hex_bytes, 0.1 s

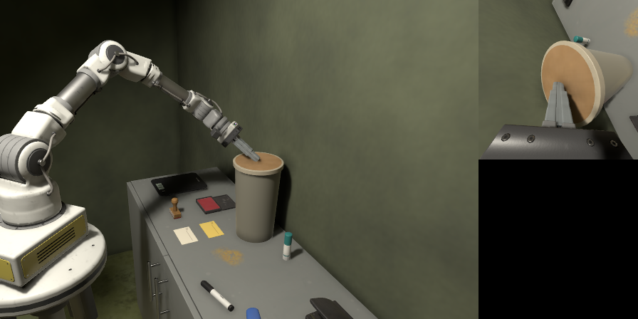R 71 490 1198, 76 61 -23, -58 79 19, 0. Camera 783, 1 38 92, 100 -3 0

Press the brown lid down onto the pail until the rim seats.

7FC788783800800800FF9
